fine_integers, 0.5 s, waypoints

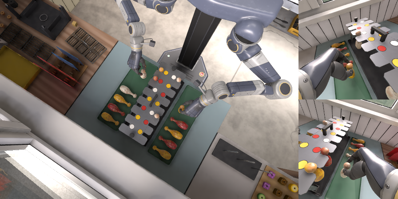R 400 -152 135, 0 41 -91, 100 -1 0, 8, tips 15 30 124, 16 63 126, 6 44 65, -10 41 58, -21 40 53. L 461 145 128, 0 -40 -92, -100 1 0, 9, tips 15 -30 124, 16 -64 125, 6 -44 66, -10 -41 58, -21 -40 53. Base. Camera 706 85 1135, -18 -12 -98, -52 85 0
39976,-15205,13461,-20025,-19784,-4238,846,1491,2984,12417,1551,6269,12566,647,4391,6488,-971,4068,5817,-2130,4025,5270,46078,14476,12752,19843,-20027,4205,883,1472,-2978,12391,1551,-6353,12507,639,-4369,6552,-970,-4078,5849,-2147,-3995,5274,0,0,0

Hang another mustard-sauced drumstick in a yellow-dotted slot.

46483,-11542,17962,-18793,-18775,-5847,0,1626,3612,12299,1641,5470,12366,646,4492,6430,-974,4152,5736,-2105,4064,5223,41423,9942,17737,18797,-18781,5727,0,1537,-3715,12218,1640,-5635,12325,638,-4469,6397,-970,-4159,5767,-2128,-4038,5228,93,8,0
